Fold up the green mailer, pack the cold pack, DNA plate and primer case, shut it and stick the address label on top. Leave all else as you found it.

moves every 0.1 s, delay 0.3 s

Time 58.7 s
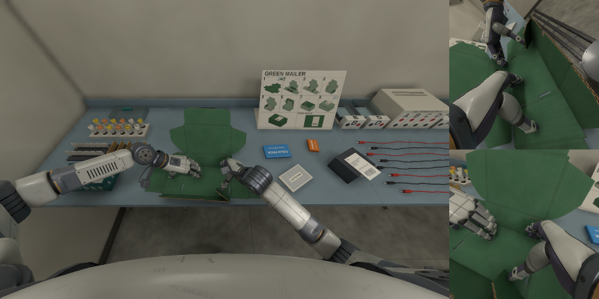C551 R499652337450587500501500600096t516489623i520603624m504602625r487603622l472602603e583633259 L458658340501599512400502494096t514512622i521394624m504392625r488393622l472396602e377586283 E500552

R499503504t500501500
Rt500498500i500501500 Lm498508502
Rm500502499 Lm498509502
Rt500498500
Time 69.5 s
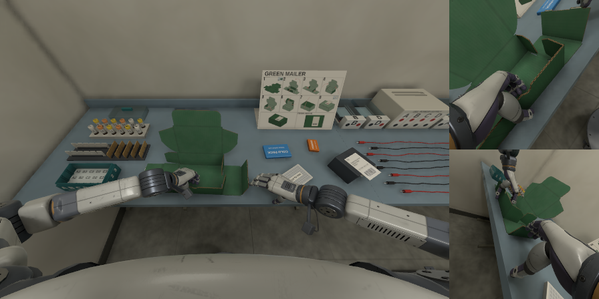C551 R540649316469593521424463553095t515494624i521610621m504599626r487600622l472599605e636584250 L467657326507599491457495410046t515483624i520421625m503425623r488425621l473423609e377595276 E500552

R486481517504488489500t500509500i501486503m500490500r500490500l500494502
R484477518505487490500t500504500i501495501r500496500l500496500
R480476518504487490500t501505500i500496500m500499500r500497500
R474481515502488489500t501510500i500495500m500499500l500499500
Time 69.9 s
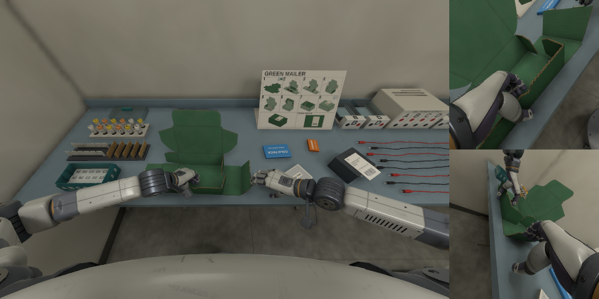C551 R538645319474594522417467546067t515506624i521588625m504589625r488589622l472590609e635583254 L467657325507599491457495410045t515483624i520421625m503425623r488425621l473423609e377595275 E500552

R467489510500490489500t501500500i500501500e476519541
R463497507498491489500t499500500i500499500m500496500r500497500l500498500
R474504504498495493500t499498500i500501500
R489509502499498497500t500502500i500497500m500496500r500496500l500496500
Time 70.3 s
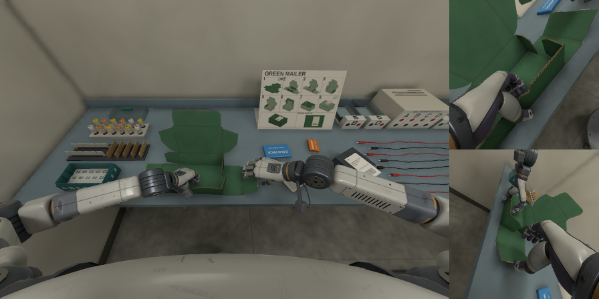C551 R529636324484596523407478529054t515514624i521581625m504585625r488586622l472587609e631587266 L467657325507599491457495410045t515483624i520421625m503425623r488425621l473423609e377595275 E500552

R499511501t500505500i500497500m500499500r500496500l500497500
R500511502t500503500i500497500m500497500l500496500
R499512502t500504500i500497500m500498500r500496500l500497500
R498512502t501513498i500493499m500495499r500495500l500495500
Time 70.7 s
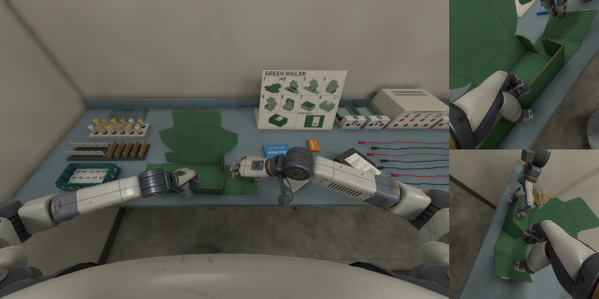C551 R521638325491598520403487522053t515513625i521581625m504581625r488582622l472583609e623593278 L467657325507599491457495410045t515483624i520421625m504425623r488425621l473423609e377595275 E500552

R498511501t500504500i500496500m500495500
R499511502t500503500i500497500m500498500r500495500l500495500
R499511502t500510498i500493499m500496499
R499511502t500503500i500496500m500496500r500495500l500495500
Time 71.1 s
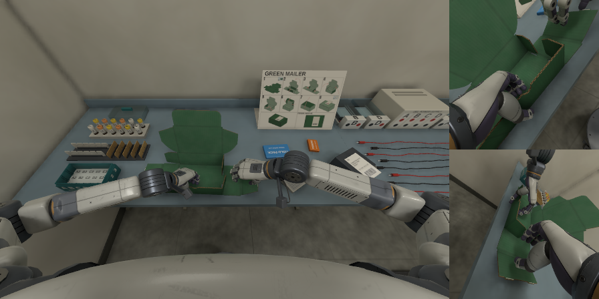C551 R520642325491598520404486523039t516522624i521575625m504578625r488577622l472578609e622595277 L467657325507599491457495410045t515483624i520421625m504425623r488425621l473423609e377595275 E500552

R499511502i500497500l500497500
R499511502m500497501
R499508501t500501500m500501500
Rt500508499i500496500m500499500
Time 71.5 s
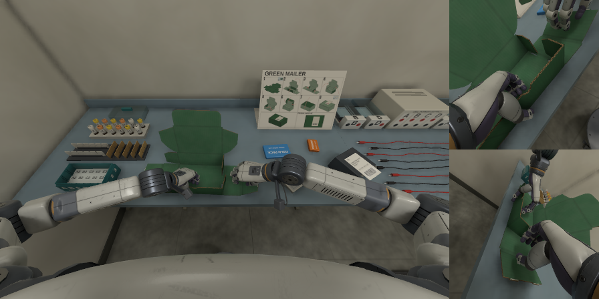C551 R520646325491598520404486523029t516528623i521570625m504573624r488572622l472574609e621597277 L467657325507599491457495410045t515483624i520421625m504425623r488425621l473423609e377595275 E500552

Rt500501500i500500501
Rt500505499i500498500m500497500r500495500l500495500
Rt500501501i500495500m500496500r500494500
Rm500496500r500494500l500495500
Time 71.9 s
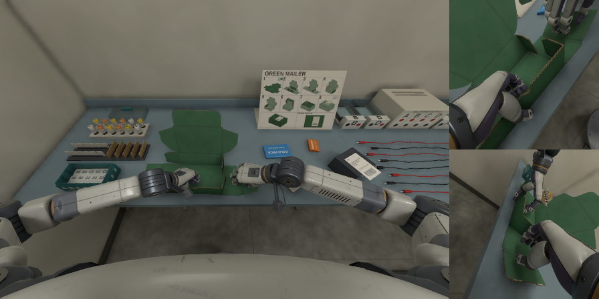C551 R519649325491598520404486523025t515529624i521568625m504572625r488570622l472572609e620598276 L467657325507599491457495410045t515483624i520421625m504425623r488425621l473423609e377595275 E500552

Rt500501501i500495500m500496500r500494500l500495500
Rt500503500i500495500m500496500r500494500l500495500
Rt500504500i500495500m500496500r500494500l501495500
Rt500504500i500495500m500496500r500494500l501495500
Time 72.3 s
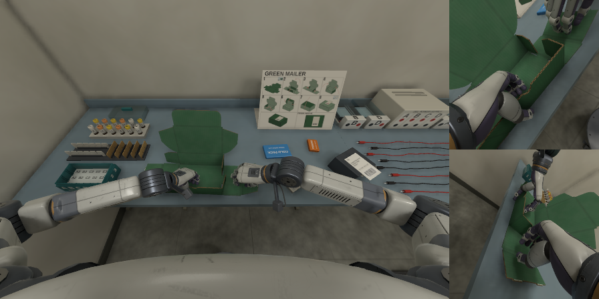C551 R519649325491598520404486523020t515531624i521564625m504568625r488565622l472567609e620598276 L467657325507599491457495410045t515483624i520421625m504425623r488425621l473423609e377595275 E500552

Rt500504500i500495500m500495500r500494500l500495500
Rt499504500i500495500m500495500r500494499l500495500
Rt499504500i500495500m500495500l500495500
Rt500505500i500495500m500495500l500495500
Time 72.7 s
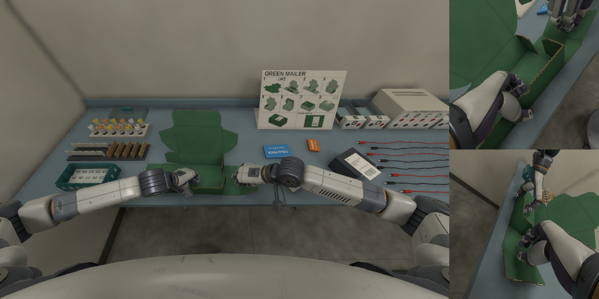C551 R519649325491598520404486523010t516535624i521558625m504562625r488556622l473560609e620598276 L467657325507599491457495410045t515483624i520421625m504425623r488425621l473423609e377595275 E500552

Rt500505500m500495500r500499500
Rt500504500m500495500
Rm500495500
Rt501511496i500493497m500498499
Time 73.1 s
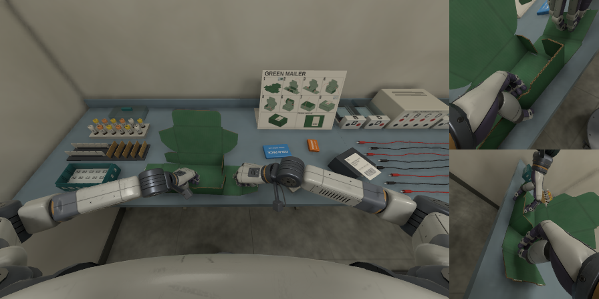C551 R519649325491598520404486523000t515540625i521552626m504556625r488552621l472554609e620598276 L467657325507599491457495410045t515483624i520421625m504425623r488425621l473423609e377595275 E500552

Rt502522491i499487495m500496498
Rt503525489i499486494m501496497
Rt502515494i499490496m500498499
Rt501504498i499495498m500501500
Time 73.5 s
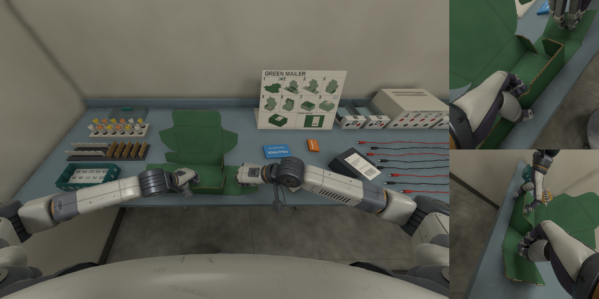C551 R519649325491598520404486523000t515543624i521552626m504551625r488551621l472553609e620598276 L467657325507599491457495410045t515483624i520421625m504425623r488425621l473423609e377595275 E500552

Rt501500499i498498499
R500500502
R498493502502500500500
R495484501505501499500t501502499
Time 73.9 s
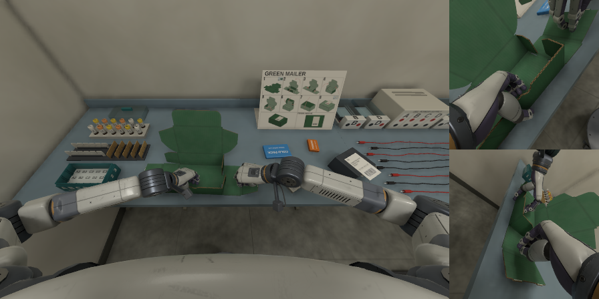C551 R519649325491598520404486523000t514546623i523552626m504552625r488551621l472553609e620598276 L467657325507599491457495410045t515483624i520421625m504425623r488425621l473423609e377595275 E500552

R492480501506501499500
R490480501506501499500
R488482502506501498500
R486483501506501498500
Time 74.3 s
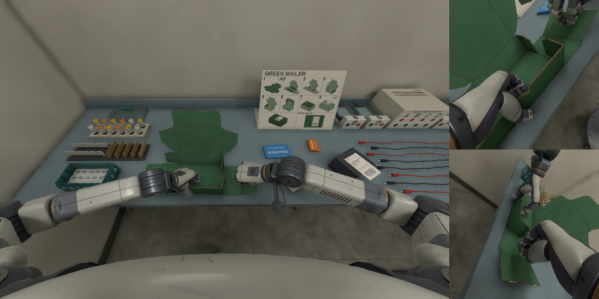C551 R518644325492597525404486523000t514543623i522552626m504552625r488551621l472553609e620598276 L467657325507599491457495410045t515483624i520421625m504425623r488425621l473423609e377595275 E500552

R484485501506501499500
R482487502506501499500
R480489502506501498500
R479491502506501498500
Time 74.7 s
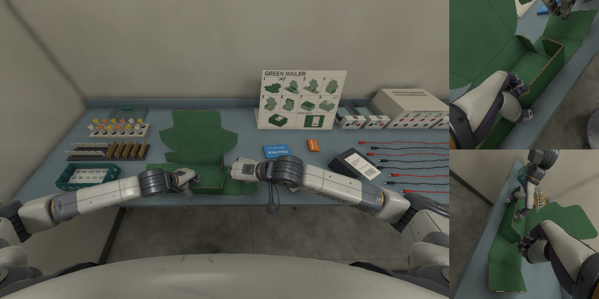C551 R513636326494594533404486523000t514543623i522552626m504552625r488551621l472553609e617600279 L467657325507599491457495410045t515483624i520421625m504425623r488425621l473423609e377595275 E500552

R478493501506501499500
R479495502506501499500
R486498502
R496500502
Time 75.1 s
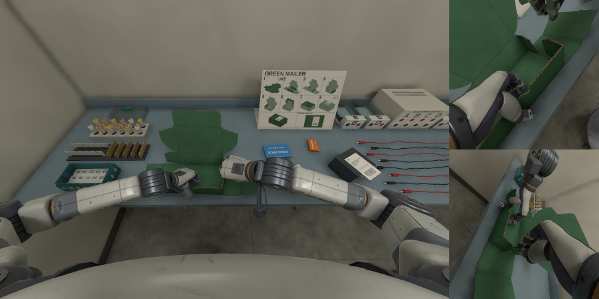C551 R506632326497591541404486523000t514543623i522552626m504552625r488551621l472553609e610605283 L467657325507599491457495410045t515483624i520421625m504425623r488425621l473423609e377595275 E500552

R507503502498500500500
R515505501496499501500
R519507501495499501500
R519508502494499501500
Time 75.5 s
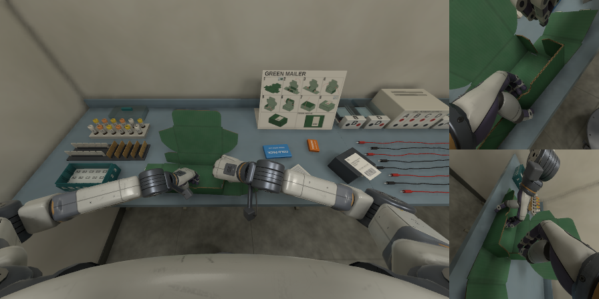C551 R501630326498589546404486523000t514543623i522552626m504552625r488551621l472553609e604609286 L467657325507599491457495410045t515483624i520421625m504425623r488425621l473423609e377595275 E500552

R518510502494499501500
R517510503494499502500i500498499
R511508502t500497501i500503501m500505501r500505501l499505501
R504503502t500485501i501514502m500510501r499514501l499514501
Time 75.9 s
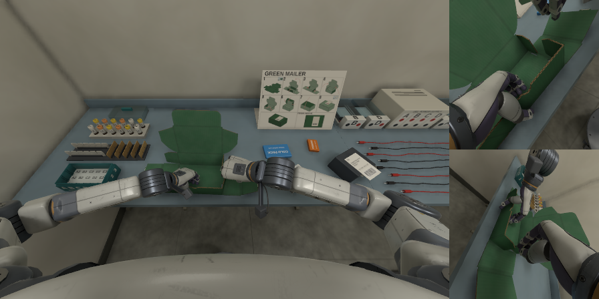C551 R508633326496592539404486523000t514543623i522552626m504552625r488551621l472553609e611605283 L467657325507599491457495410045t515483624i520421625m504425623r488425621l473423609e377595275 E500552

Rt501479501i501518501m500520501r500519501l500518500
Rt500479500i500519499m500516500r500514500l501514500
Rt500487500m500512500r501508499l501508499
Rt500494500i499506499r500506499l501507499
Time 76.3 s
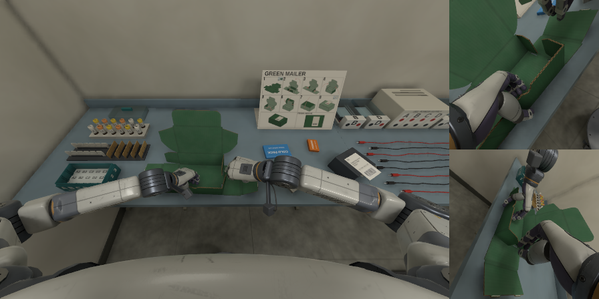C551 R512635326494593535404486523009t514535624i522559627m504559625r487560622l471562610e616602280 L467657325507599491457495410045t515483624i520421625m504425623r488425621l473423609e377595275 E500552

Rm500502500
Rt501500500i499500500
Rl500501500
hold
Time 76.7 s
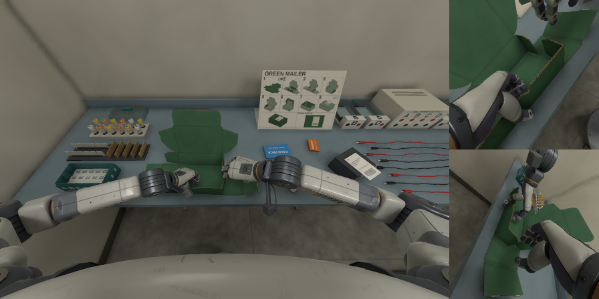C551 R512635326494593535404486523040t514519624i522574626m504574626r488571622l472573609e616602280 L467657325507599491457495410045t515483624i520421625m504425623r488425621l473423609e377595275 E500552

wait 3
R501500501t500496500i500504500m500504500r500505500l500504500
R504488498499500500500t500494500i500506500m500506500r500507500l500507500
R510473496498500500500t500494500l500505500
R519471498496498500500l500503500
R529479501494495501500
R536491505492493501500
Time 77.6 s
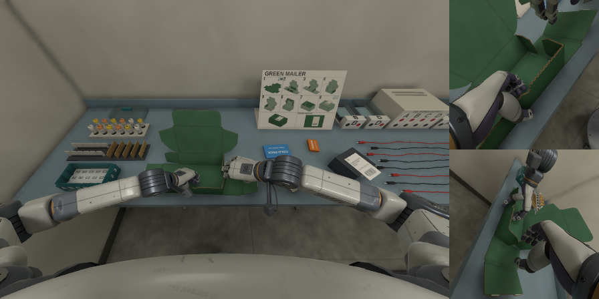C551 R513633325494594535404486523046t515516624i521578626m504578626r487578622l473581609e616601280 L467657325507599491457495410045t515483624i520421625m504425623r488425621l473423609e377595275 E500552

R539498509491492501500
R540502511491492501500
R539502511491492501500
R525502507493495501500
